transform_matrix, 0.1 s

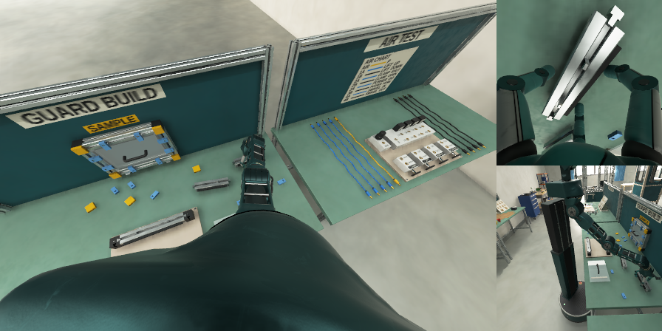R 629 130 34, 0 0 -100, -82 -57 0, 86, tips 0 -51 152, 45 26 152, -45 26 152. Base. Camera 98 16 842, 52 12 -85, 22 -97 0
matrix: 0.569 -0.823 -0.002 0.629 -0.823 -0.569 0.004 0.130 -0.005 -0.001 -1.000 0.034; gripper: 0.086; thumb: 0.000 -0.051 0.152; index: 0.045 0.026 0.152; middle: -0.045 0.026 0.152
base: 0.000 0.000 0.000

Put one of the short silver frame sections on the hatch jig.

matrix: 0.569 -0.823 -0.002 0.628 -0.823 -0.569 0.004 0.130 -0.005 -0.001 -1.000 0.034; gripper: 0.069; thumb: 0.000 -0.041 0.152; index: 0.035 0.021 0.152; middle: -0.036 0.021 0.152
